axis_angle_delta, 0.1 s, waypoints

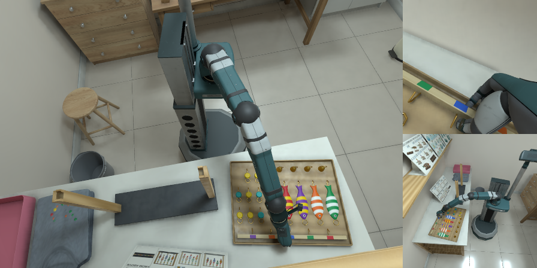R 387 -712 803, 30 0 -95, 1 -100 0, 12, tips 15 28 124, 15 66 125, 6 44 74. Base. Camera 123 -708 1908, -11 39 -91, 99 5 -10

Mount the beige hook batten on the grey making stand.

position: 0.0 0.0 0.0; rotation: 0.11 0.83 0.55 0.5; gripper: 0.4; thumb: 0.0 0.5 0.0; index: 0.0 -0.4 0.0; middle: 0.0 0.0 0.1
base: 0.0 0.0 0.0
